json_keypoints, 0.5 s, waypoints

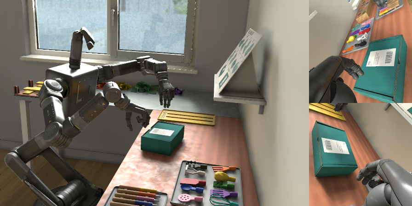R 543 -243 177, 9 11 -99, 63 76 14, 50, tips 15 15 125, 24 79 125, 6 79 125, -10 40 66, -21 39 59. L 539 124 176, 9 -10 -99, -64 76 -14, 60, tips 15 -9 124, 23 -84 125, 7 -85 125, -10 -40 66, -22 -39 60. Base. Camera 1089 -1510 731, -33 89 -30, 93 36 4
{"right": {"points": [531.6, -256.0, 295.3, 520.9, -269.7, 171.6, 564.9, -216.6, 181.5], "thumb": [15.1, 14.6, 124.6], "index": [23.8, 79.4, 125.3], "middle": [6.0, 79.1, 125.4], "ring": [-9.7, 40.0, 65.7], "little": [-21.1, 38.9, 59.2]}, "left": {"points": [528.7, 136.8, 294.9, 513.5, 154.9, 170.6, 565.0, 94.1, 181.5], "thumb": [14.9, -9.1, 124.2], "index": [23.5, -84.1, 125.1], "middle": [6.6, -84.9, 125.5], "ring": [-9.8, -40.1, 65.8], "little": [-21.5, -39.2, 59.6]}, "base": [0.0, 0.0, 0.000]}

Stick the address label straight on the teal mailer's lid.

{"right": {"points": [531.7, -255.4, 295.2, 520.7, -269.4, 171.5, 564.6, -216.2, 181.2], "thumb": [15.2, 15.3, 124.9], "index": [23.6, 79.6, 125.3], "middle": [5.9, 79.2, 125.4], "ring": [-10.4, 40.2, 65.7], "little": [-21.5, 39.7, 58.6]}, "left": {"points": [529.2, 138.1, 293.6, 514.6, 156.1, 169.2, 565.6, 95.1, 180.3], "thumb": [13.6, -7.9, 123.6], "index": [23.5, -84.0, 125.1], "middle": [6.7, -84.8, 125.5], "ring": [-9.9, -40.2, 65.4], "little": [-21.2, -39.4, 59.4]}, "base": [-0.1, -0.1, 0.000]}
